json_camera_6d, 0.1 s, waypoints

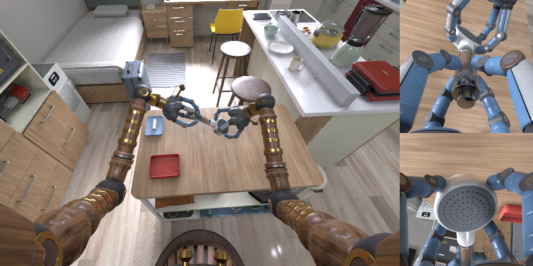R 123 -35 959, -58 35 74, -61 41 -67, 87, tips 0 -54 178, 54 0 178, 0 53 178, -53 -1 178. L -20 -83 882, 82 30 49, 53 -4 -85, 29, tips 0 24 178, 24 0 177, 0 -24 178, -24 0 178. Base. Head 2 53. Camera 861, 0 -60 -80
{"right": {"position": [0.123, -0.035, 0.959], "rotation": [0.539, 0.842, 0.026, -0.614, 0.414, -0.672], "gripper": 0.087, "thumb": [0.000, -0.054, 0.178], "index": [0.054, 0.000, 0.178], "middle": [0.000, 0.053, 0.178], "ring": [-0.053, -0.001, 0.178]}, "left": {"position": [-0.020, -0.083, 0.882], "rotation": [0.236, -0.952, 0.196, 0.527, -0.044, -0.849], "gripper": 0.029, "thumb": [0.000, 0.024, 0.178], "index": [0.024, 0.000, 0.177], "middle": [0.000, -0.024, 0.178], "ring": [-0.024, 0.000, 0.178]}, "base": [0.000, 0.000, 0.000], "head": [0.030, 0.919]}

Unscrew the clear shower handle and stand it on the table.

{"right": {"position": [0.122, -0.035, 0.958], "rotation": [0.534, 0.845, 0.017, -0.621, 0.406, -0.670], "gripper": 0.073, "thumb": [0.000, -0.028, 0.168], "index": [0.016, 0.001, 0.163], "middle": [0.001, 0.015, 0.162], "ring": [-0.015, -0.001, 0.162]}, "left": {"position": [-0.025, -0.085, 0.879], "rotation": [0.236, -0.952, 0.197, 0.527, -0.045, -0.849], "gripper": 0.015, "thumb": [0.000, 0.003, 0.166], "index": [-0.002, 0.000, 0.161], "middle": [-0.001, 0.006, 0.159], "ring": [0.003, 0.000, 0.161]}, "base": [-0.001, 0.000, 0.000], "head": [0.031, 0.916]}
